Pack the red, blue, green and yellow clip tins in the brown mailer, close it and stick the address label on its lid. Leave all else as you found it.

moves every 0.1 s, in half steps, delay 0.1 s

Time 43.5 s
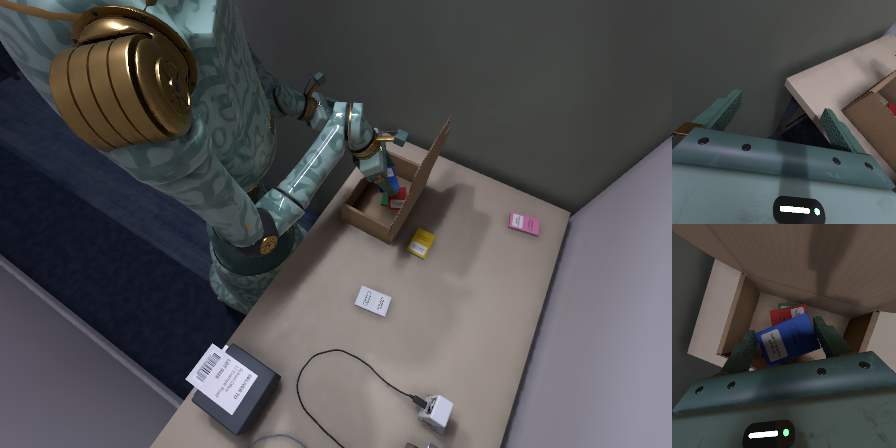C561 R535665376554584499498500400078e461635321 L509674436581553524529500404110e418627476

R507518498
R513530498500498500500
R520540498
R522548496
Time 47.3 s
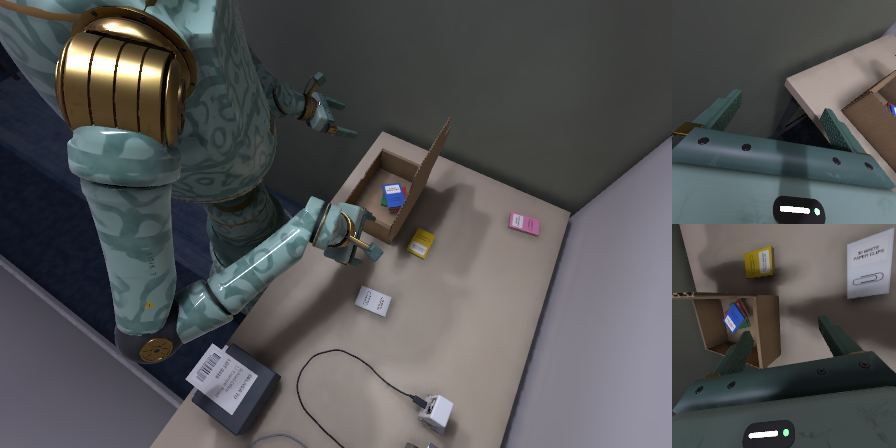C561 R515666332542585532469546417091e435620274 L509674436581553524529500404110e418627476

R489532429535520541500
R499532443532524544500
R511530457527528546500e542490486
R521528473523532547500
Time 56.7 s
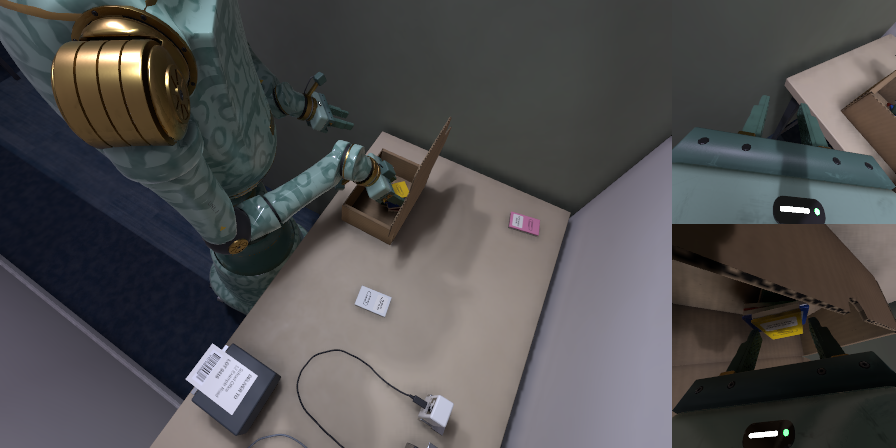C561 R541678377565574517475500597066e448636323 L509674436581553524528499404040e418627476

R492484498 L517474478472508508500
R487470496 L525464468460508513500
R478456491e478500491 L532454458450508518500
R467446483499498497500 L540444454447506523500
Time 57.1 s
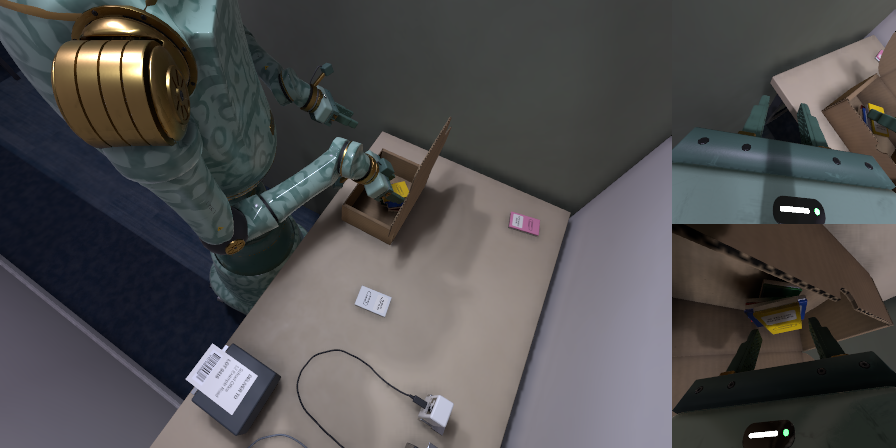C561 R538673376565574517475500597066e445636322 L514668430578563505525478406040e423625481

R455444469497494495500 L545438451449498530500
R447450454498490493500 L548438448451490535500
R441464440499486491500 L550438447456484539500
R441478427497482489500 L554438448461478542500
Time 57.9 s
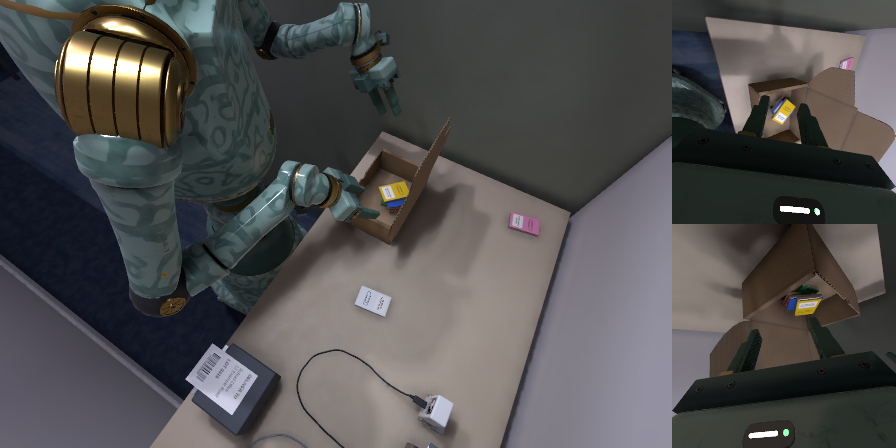C561 R518661353567569528457504590066e428627288 L535643410544586475566450443040e458629460

R490510419500470506500 L575456456494462546500
R503498430499468510500 L576466459501470544500
R518480443498468512500 L574478465509486538500
R526462456494468511500 L570488472517502533500
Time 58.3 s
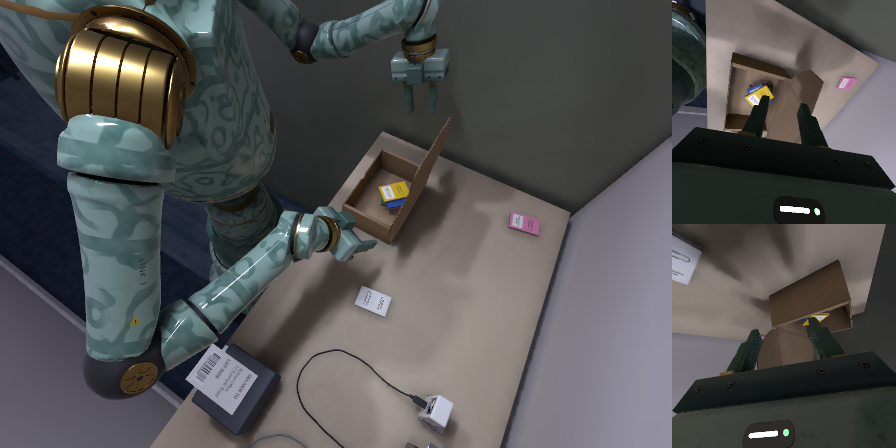C561 R515663336556571543438501578066e438606260 L551634400519596478591475467040e484616441

R532442466493468510500 L558498483520516523500
R534428477491470510500 L547504492519524512500
R531426487491474508500 L532508499515522505500
R525432493492478506500 L518508503509518499500
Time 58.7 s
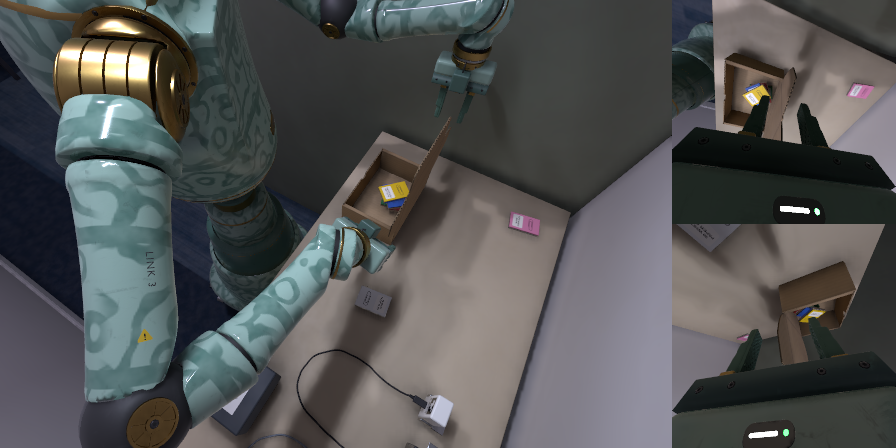C561 R522652328539578550422500562066e457584248 L564633395498600491590498457040e501592429

R517446499495482503500 L507506504503510497500
R510464501497488501500
L501502503501500498500
R502496501
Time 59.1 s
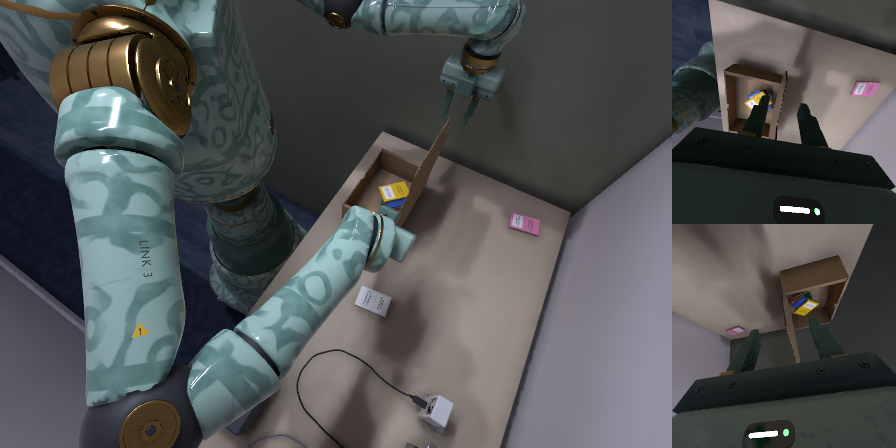C561 R526640327530581551414500551066e462578247 L566634395497600495586500449040e502587427

hold
hold
R501504504500500500470 L499504502500500500496
R504508508 L497510501
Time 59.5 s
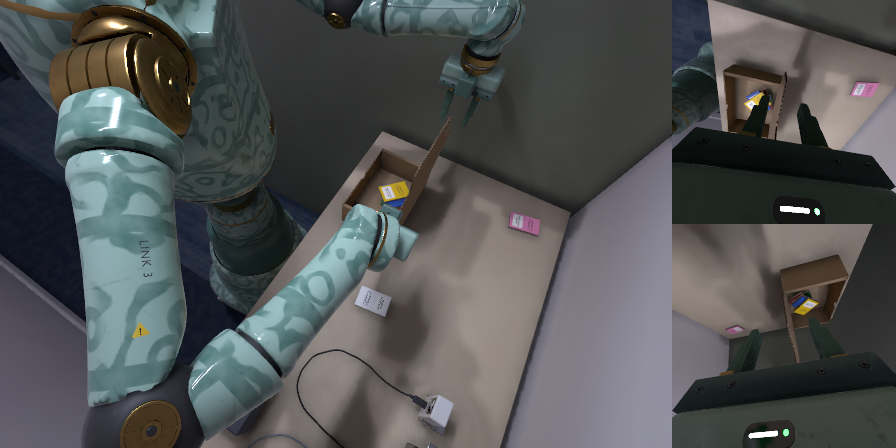C561 R526640327530581551414500551066e462578247 L567634395497600495586500449040e502588427

R507516513 L498520499
R509524518 L498528499
R510530520 L498534499
R512532521 L498536499
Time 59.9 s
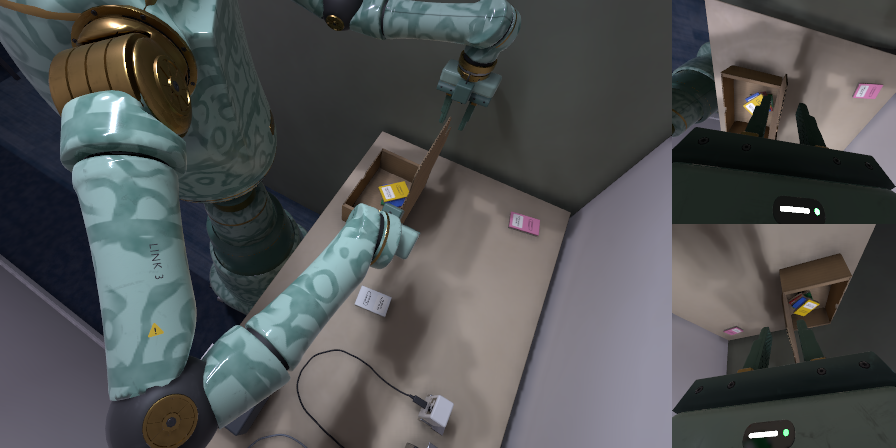C561 R528644330530581551414500551036e464586251 L566639395497600495586500449036e502589427

R511530518 L498534499
R509526518 L499528497
R507518513 L498520499
R504510508 L498512499
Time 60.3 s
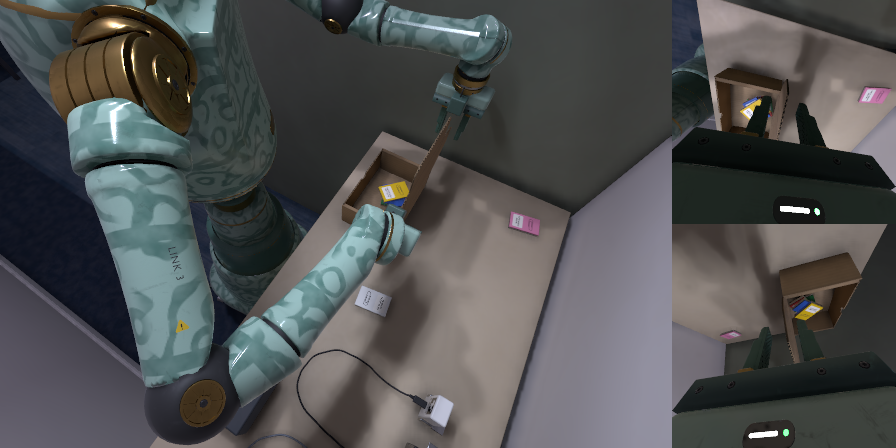C561 R530650334530581551414500551036e465592254 L566646395497600495586500449036e501590427

R501504503 L498506499
hold
R498500499
hold
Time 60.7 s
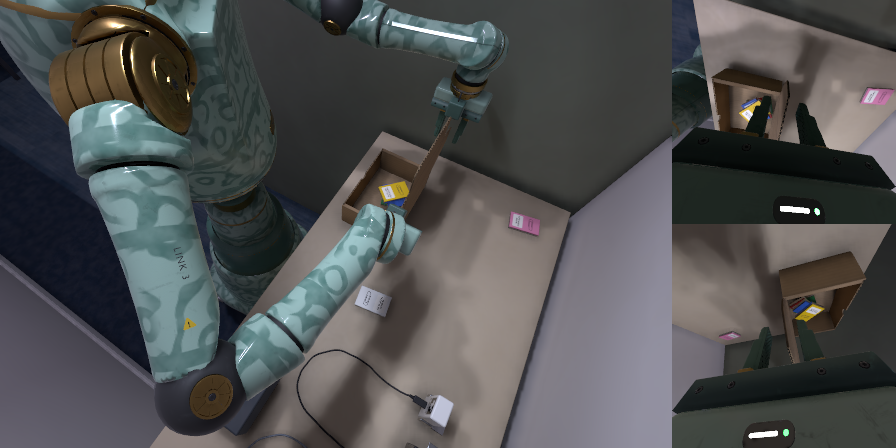C561 R531652335530581551414500551036e466594255 L566648395497600495586500449036e501590426

R497500501500500500464 L500498500500500500464
hold
R500498500
hold
hold
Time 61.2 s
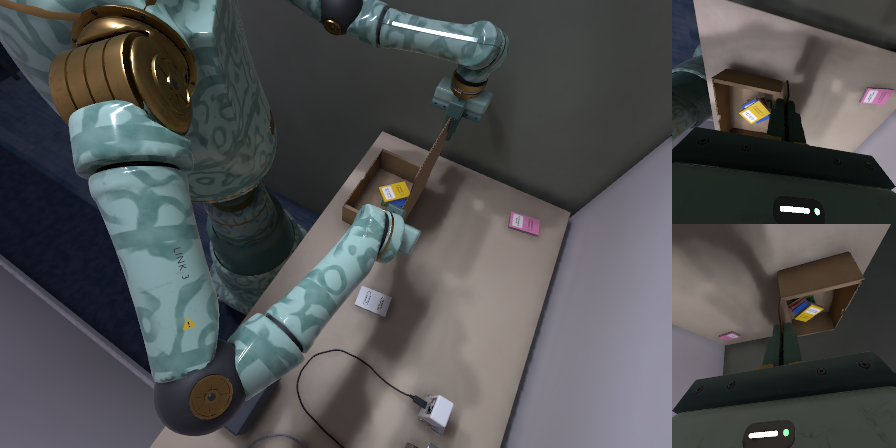C561 R531652335530581551414500551002e465594255 L566648395497600495586500449002e501590426

hold
R498498499498502499500
R497498501498506499500 L497500501500496500500
R495498503500512500500 L495500503500488500500
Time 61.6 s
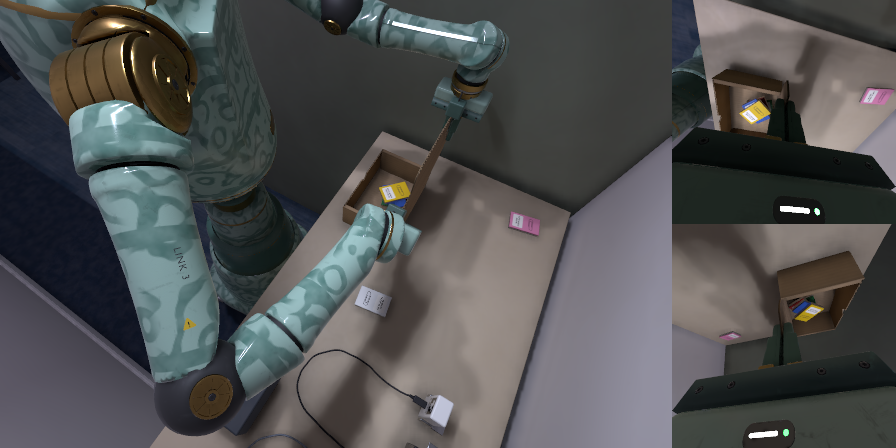C561 R531652335530581550414500552002e465594255 L566648395497600495586500450002e501590426

R492500506500520500500 L492500504502478501500
R489500509500530500500 L490500505500468500500
R488500513499540502500 L486500506500460500500
R486500517499546502500 L484500505500454500500
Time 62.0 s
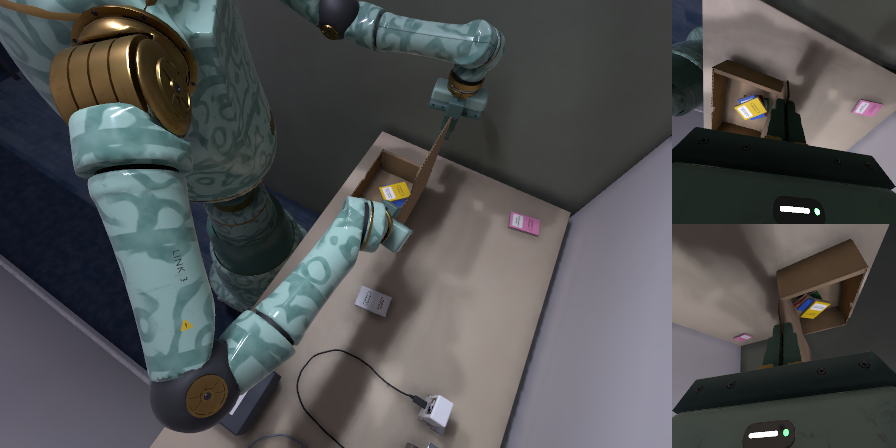C561 R529652336539581544426500567002e463597256 L564648395498600495594500467002e500594428

R486502517499548502500 L482498503502452501500
R488502517499548502500e476574551 L483498501502450501500
R490502518499550502500e477580566 L483500501500450500500
R491502520499550502500 L484500499500450500500
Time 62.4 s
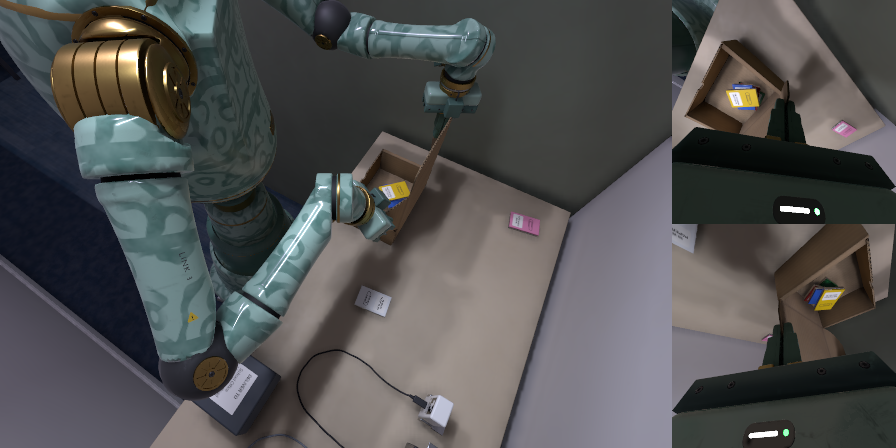C561 R527651339552581527455500589002e458609263 L561648396500600495600500503002e496600429

R493502521499548502500 L484500499500450500500
R493502521499548502500 L484500497500450500500
R495504522499548502500 L485500495500452500500
R495504522499548502500 L485500493500452500500
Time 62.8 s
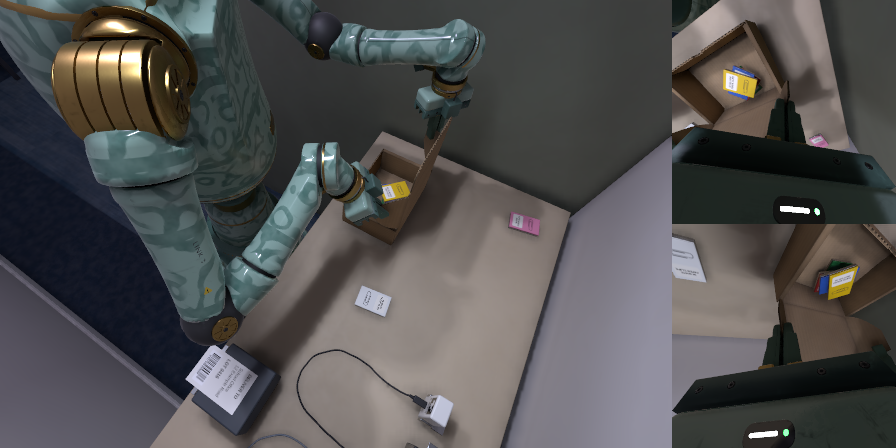C561 R525651343559581506491500600002e453625281 L557648395502600496592500539002e492606428

R498502520499548502500 L486500491500450500500e491510501
R500504521499548502500 L486500491500450500500e494508506
R502504521500546500500 L488500492496452499500e489514503
R502506521499546497500 L485502493495452496500e485518508
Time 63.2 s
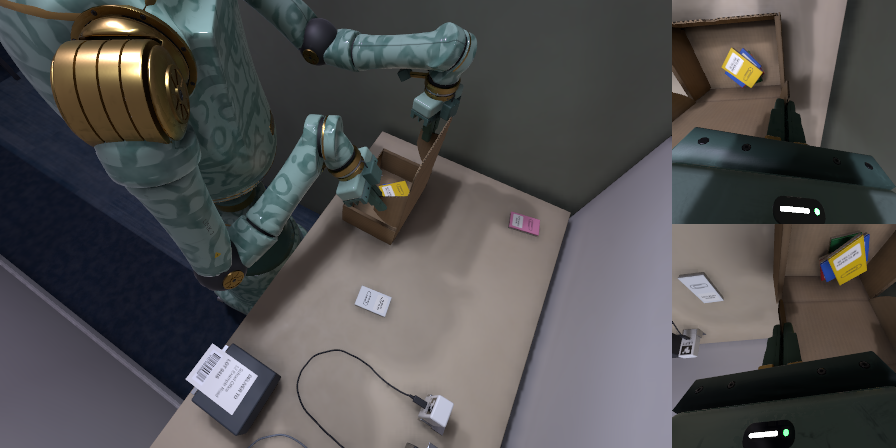C561 R526651348557580483528500596002e449634305 L554648393504600496572499570002e489609427

R497510522495542490500 L483504495490456491500e474532517
R493514521493534483500 L479508500486464485500e459546523
R490518520490524478500 L475512505483474480500e447554534
R486522517488516473500 L474516509481482475500
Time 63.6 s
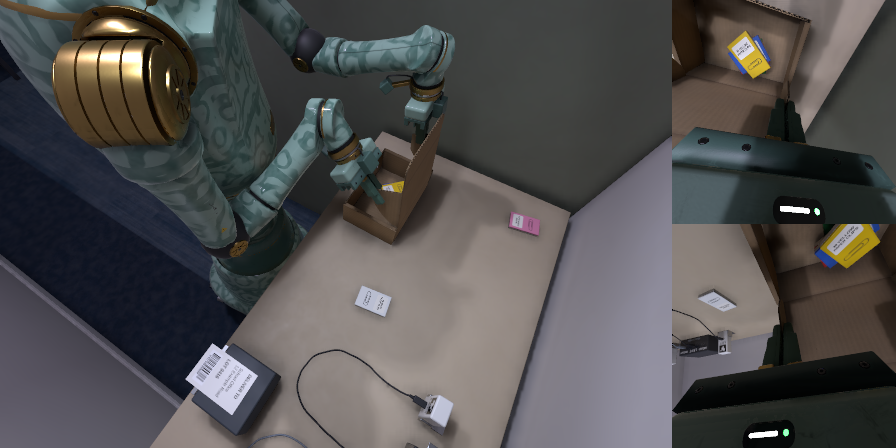C561 R525653352559572463555499584002e447636321 L550649393516598491548500588002e483616431

R483524514484508472500 L473518512479490473500
R482526511482504471500 L475520513482496471500
R482528509482502471500 L477522512482500471500
R483530507480500471500 L477524512480500471500
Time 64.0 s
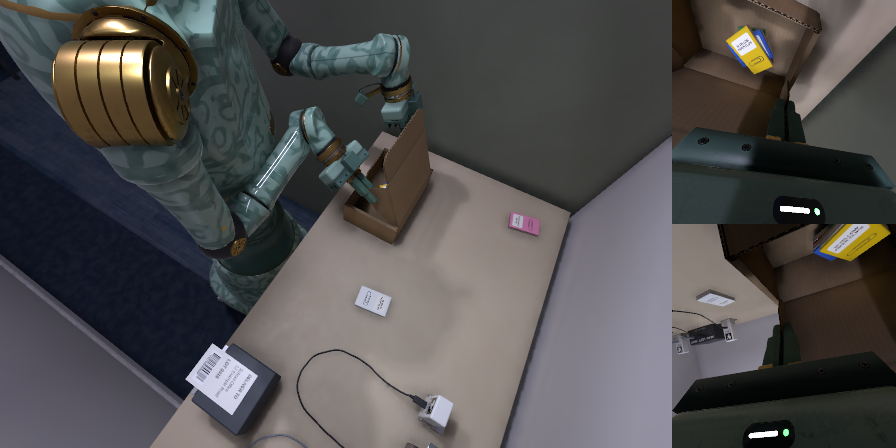C561 R522657355571551451559495581002e446636321 L545653395539590479542503591002e469627443

R485532508480500471500e504500501 L480524510480500471500
R487532507482500471500 L482524511482500471500
R491530503483500476500 L485524508484502476500
R493526502486502479500 L487520507487502481500
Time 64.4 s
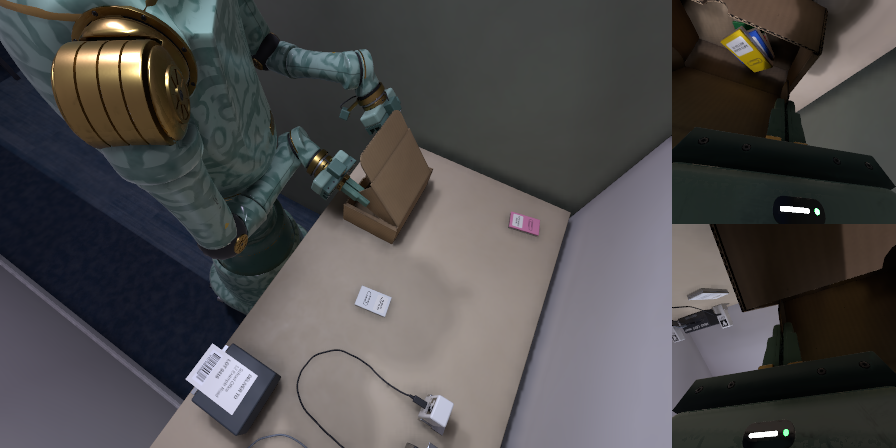C561 R519662357581525446557493582002e446636321 L541659397560573467543506590002e452632455

R494522500490502486500 L490514505490500486500
R496516499494502492500 L492510504494500494500
L496504501498502499500
R499508497499502502500
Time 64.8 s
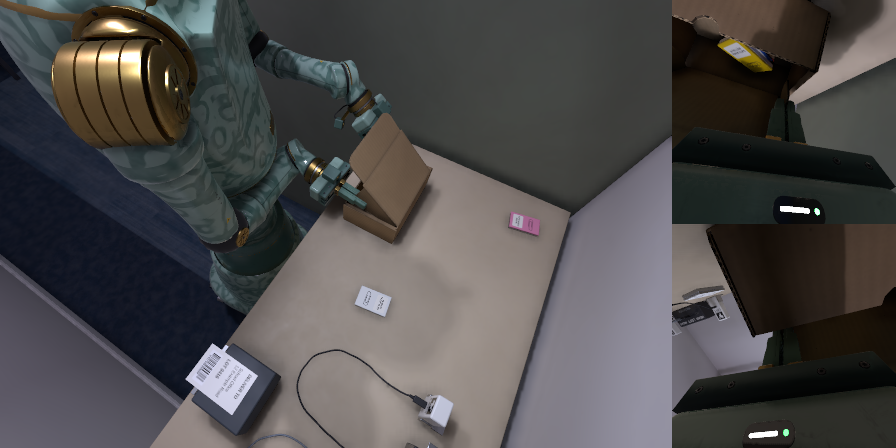C561 R518665357583512445556491582002e446636324 L540662398567563462544507589002e444633460

hold
hold
L498500499499500502540
L498500499499500504540
L498500499501502504540
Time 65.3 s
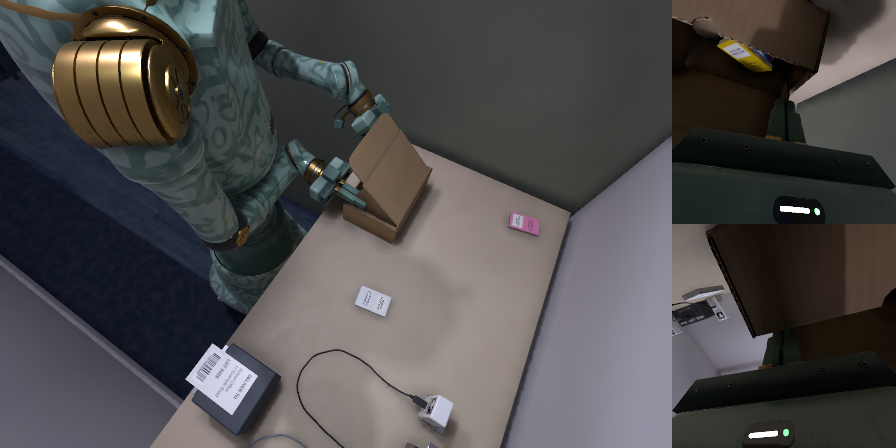C561 R518665357583511445556491582002e446636324 L540662398567563462544507589017e443633460

L500500500501502503514
hold
hold
L496496501
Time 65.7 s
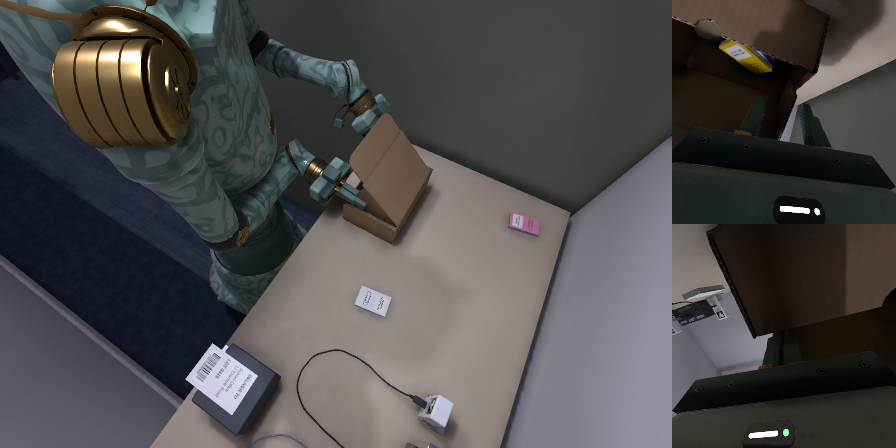C561 R518665357583511445556492582002e446636325 L540662398566564461545507589046e444633461

L490490505
L482482511502500501500
L473472519506500500500
L467460525513504500500
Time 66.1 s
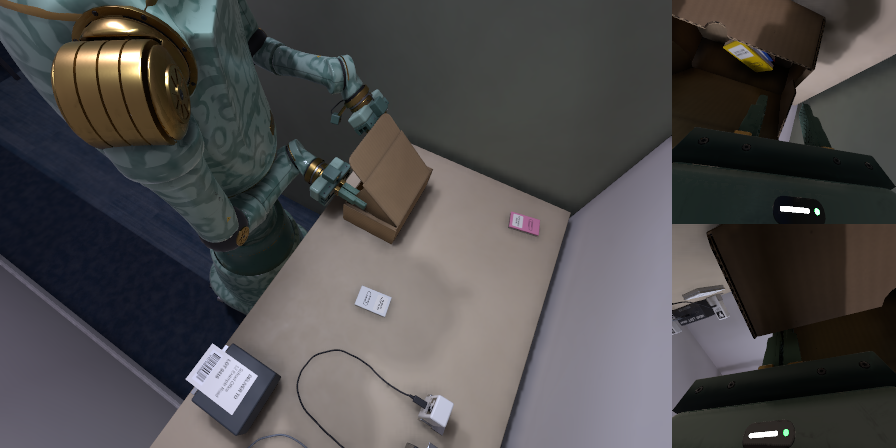C561 R518665357583511445556492582002e446636325 L537659400566565462545507589046e442633462

L461450532522508503500
L460444534534516504500
L464438533542524505500
L473436521544532506500
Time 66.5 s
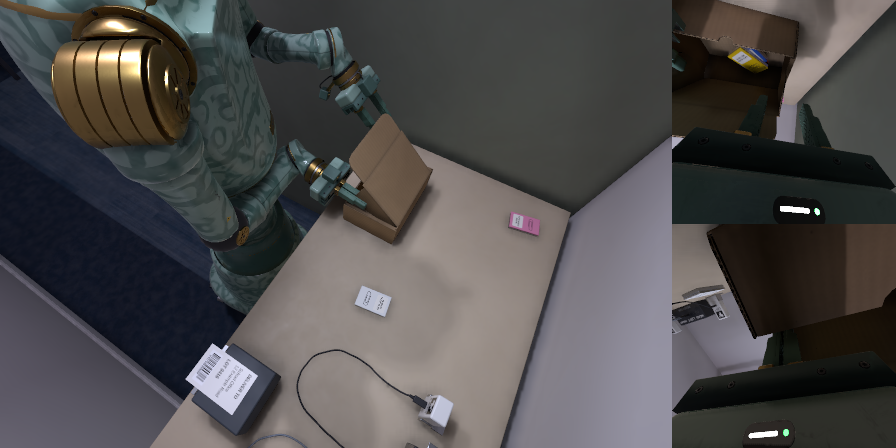C561 R518665357583511445556492582002e446636325 L528648407562573470553490584046e441631468

L479436506544540507500
L489438488537548508500
L499442470531554508500
L506448454528556505500
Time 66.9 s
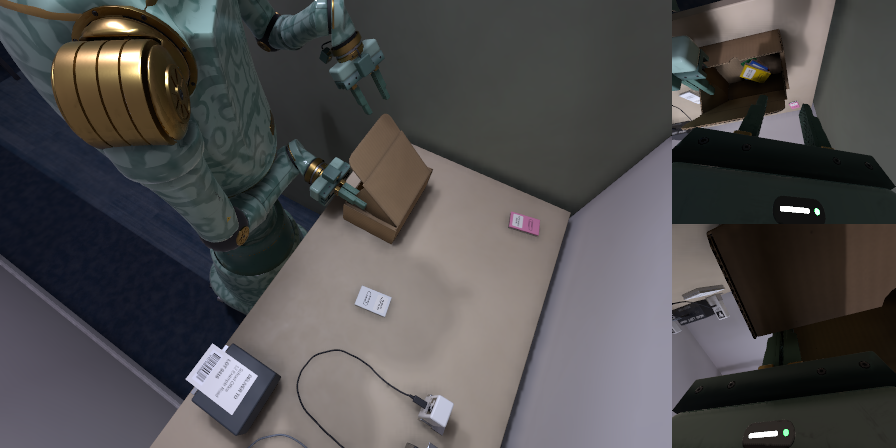C561 R518665357583511445556492582002e446636325 L525634407550583475577472558046e455627469

L510458440525558501500
L511470430521558500500
L514480423520558498500e562470448
L512492422521556494500e550478440
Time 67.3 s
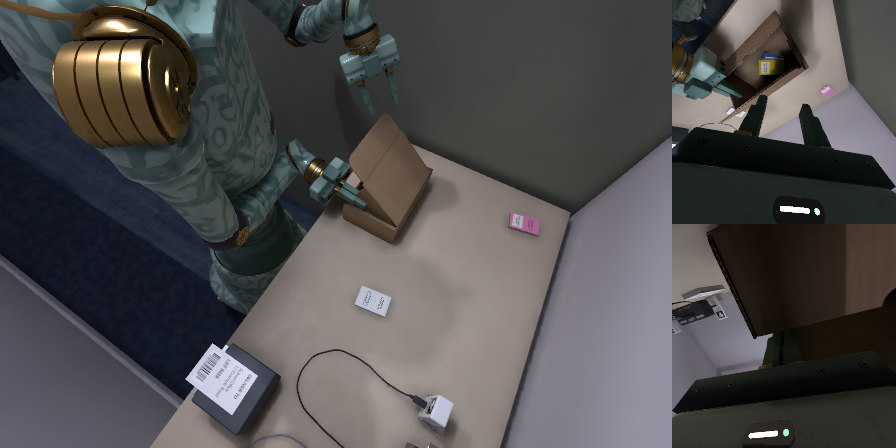C561 R518665357583511445556492582002e446636325 L528626391536589471593465508046e478618459

L509506423524554491500e539482441
L503518432526550489500e528486446
L495528444526544489500
L487534462523534488500
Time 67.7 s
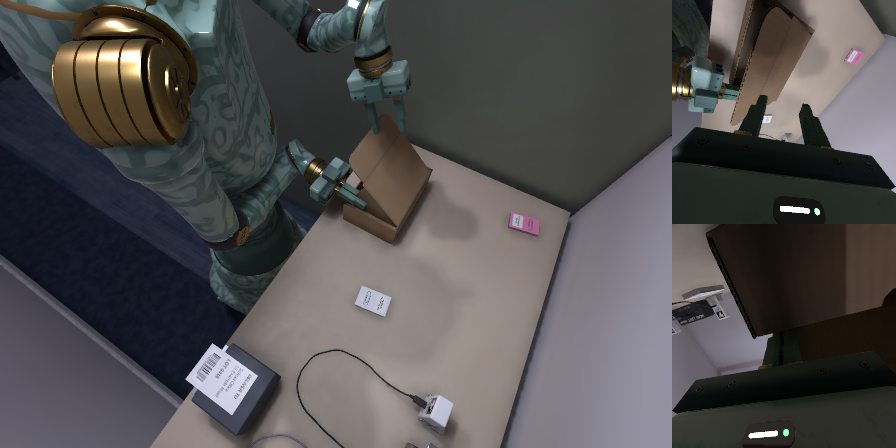C561 R518665357583511445556492582002e446636325 L529629378531592475588462471046e484615450

L479538481516522490500
L474538496509512492500
L475538507502506492500
L480540510
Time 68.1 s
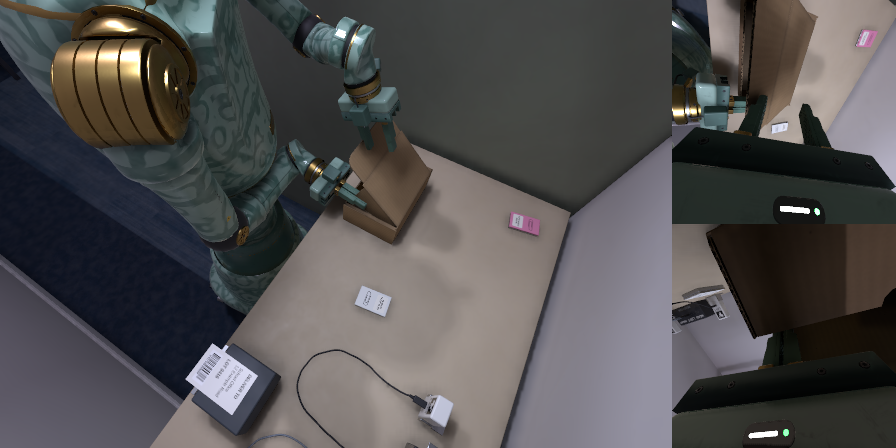C561 R518665357583511445556492582002e446636325 L524637375534592480579460454046e483617446

L487544507499500497500
L497550501499500502500
L508552494502500507500
L516546490506498508500
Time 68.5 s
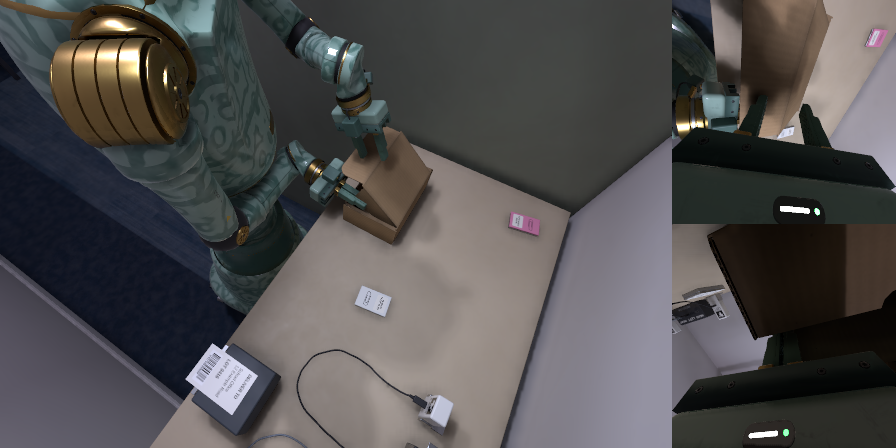C561 R518666357583510445556492582002e446636325 L522646376534592480579460453046e478620450

L520538490506498508500
L518530489504500508500
L515520492502500507500
L505508497
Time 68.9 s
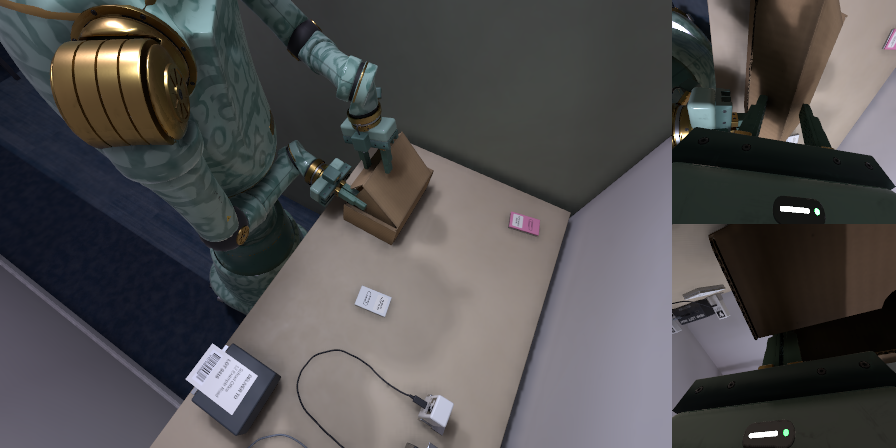C561 R518666357582511444557493582002e446636325 L525653374528595484581468451046e480619447

L497498503497498495500
L489490509496498492500
L482484511494498492500
L484486510494500492500
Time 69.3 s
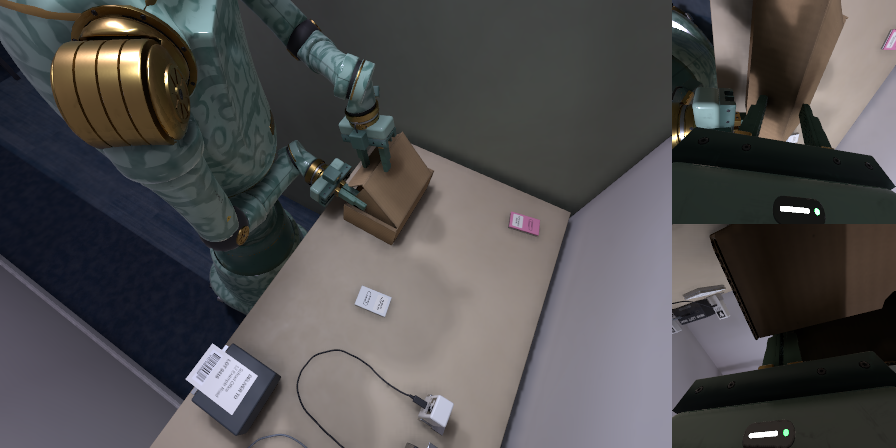C561 R518666357582511444557493582002e446636325 L523651375531593482580464452046e478620449

L487490508497500495500
L492494506499498496500
hold
L497500501500500500500
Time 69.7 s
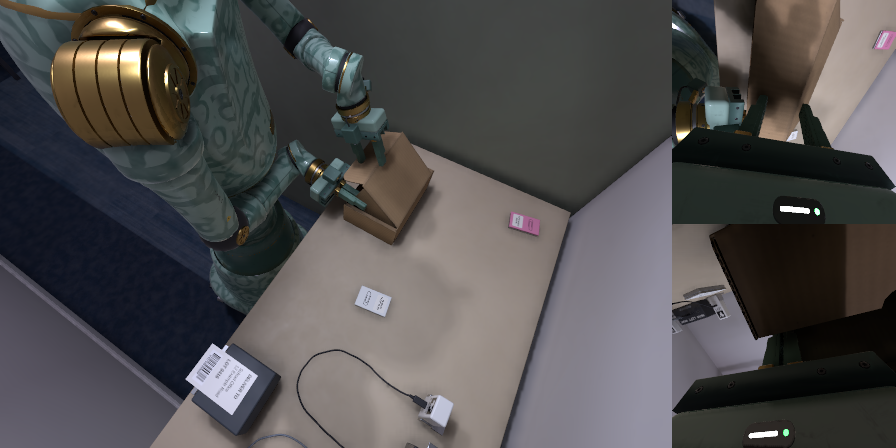C561 R518666357582511444557493582002e446636325 L521650376534592481579461453046e477621451

hold
L500500500
R499502502501500503540
R499502502501500503540
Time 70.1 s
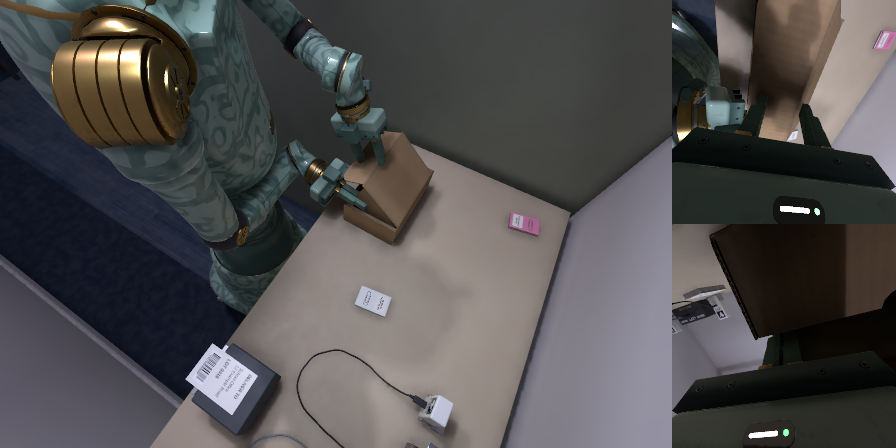C561 R518666357582511444557493582002e446636325 L521650377534592480579461453046e477621451

R500502500503500503540
R500500500502500501525
hold
hold
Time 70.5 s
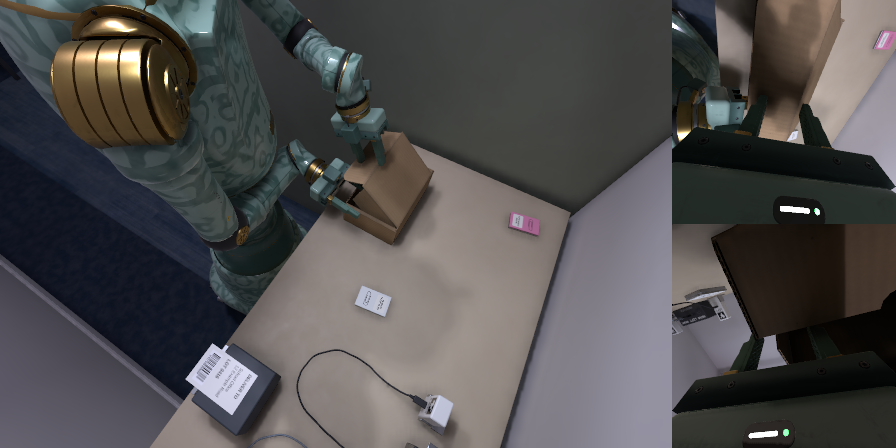C561 R518666357582512444557493582060e446636325 L521650377534592481579461453046e477621451

R500500500e510500495
Re523500488
Re529500488
Re531498489
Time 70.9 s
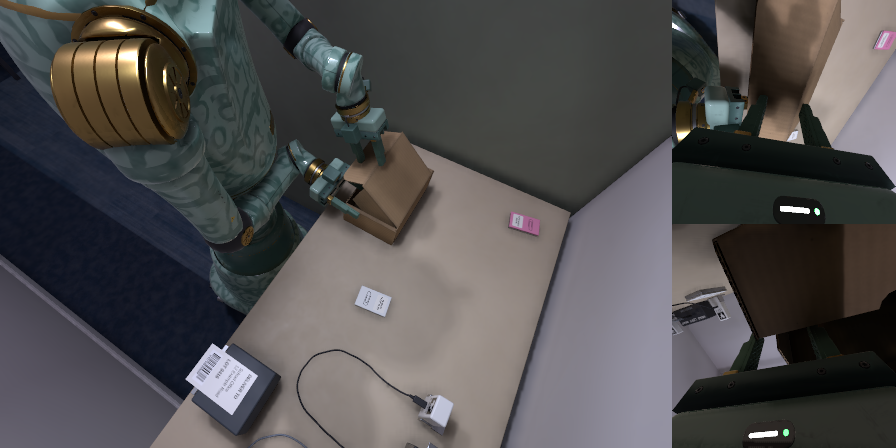C561 R518666357582512444557492582060e448636324 L521650377534592481579461453046e477621451

R494498505
R487498508
R474496517
R463494524
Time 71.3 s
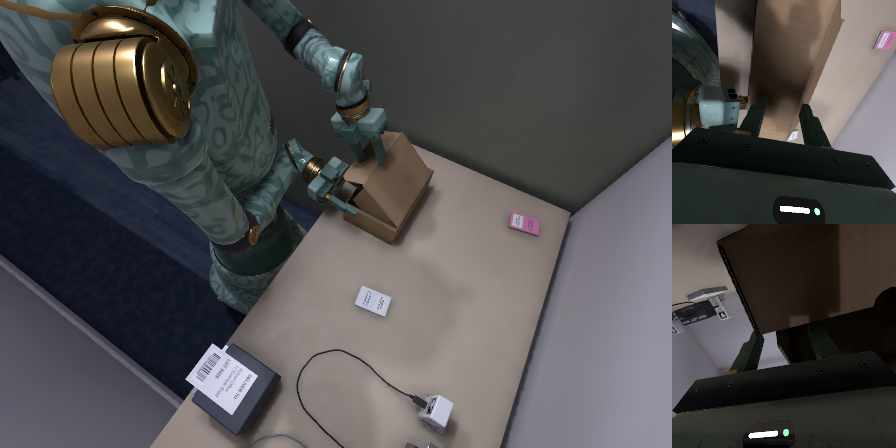C561 R516666359582512444557493582060e451636323 L521650377534592481579461453046e477621451

R455492522
R454492513
R459490496
R465490477
